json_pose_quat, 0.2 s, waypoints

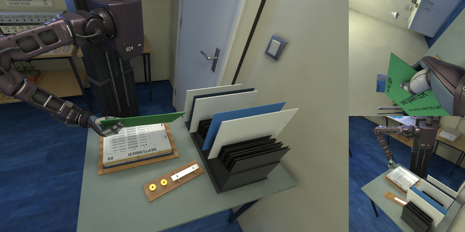R 332 -297 234, 62 73 27, 76 -50 -41, 0, tips 13 33 104, 18 44 105, 3 43 104, -11 40 103, -24 41 91. Base. Camera 703 -518 660, -39 61 -70, 81 59 6
{"arm": {"position": [0.332, -0.297, 0.234], "rotation": [0.484, -0.591, -0.128, -0.633], "gripper": 0.000, "thumb": [0.013, 0.033, 0.104], "index": [0.018, 0.044, 0.105], "middle": [0.003, 0.043, 0.104], "ring": [-0.011, 0.040, 0.103], "little": [-0.024, 0.041, 0.091]}, "base": [0.000, 0.000, 0.000]}

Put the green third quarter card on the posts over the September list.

{"arm": {"position": [0.321, -0.302, 0.221], "rotation": [0.521, -0.607, -0.056, -0.598], "gripper": 0.001, "thumb": [0.014, 0.045, 0.099], "index": [0.017, 0.037, 0.102], "middle": [0.003, 0.041, 0.103], "ring": [-0.010, 0.038, 0.102], "little": [-0.023, 0.041, 0.091]}, "base": [0.000, 0.000, 0.001]}
